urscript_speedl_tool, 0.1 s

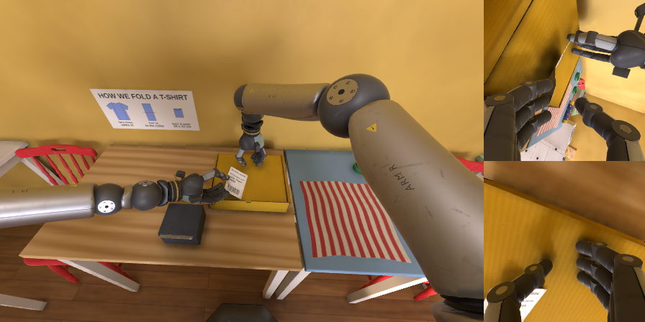R 34 545 523, -1 100 0, 92 1 39, 30, tips 0 -25 145, 23 23 146, 0 23 146, -23 23 147. L -61 496 373, 79 40 46, 29 -91 29, 32, tips 0 23 145, 23 -24 146, 0 -27 147, -23 -23 146. Base. Head 2 46. Camera 633, 0 72 69, 100 0 0

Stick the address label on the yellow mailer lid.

speedl(in_tool([0.000, 0.000, 0.000, 0.00, 0.00, 0.00]), a=5) # right
rq_move(194) # right
set_thumb([0.000, 0.000, 0.000]) # right
set_index([0.000, 0.000, 0.000]) # right
set_middle([0.000, 0.000, 0.000]) # right
set_ring([0.000, 0.000, 0.000]) # right
speedl(in_tool([0.003, 0.016, -0.085, 0.00, 0.00, 0.00]), a=5) # left
rq_move(195) # left
set_thumb([0.000, 0.000, 0.000]) # left
set_index([0.000, 0.012, 0.000]) # left
set_middle([0.000, 0.011, 0.002]) # left
set_ring([0.000, 0.013, 0.000]) # left
set_base([0.000, 0.000, 0.00])
set_head([0.00, 0.00])
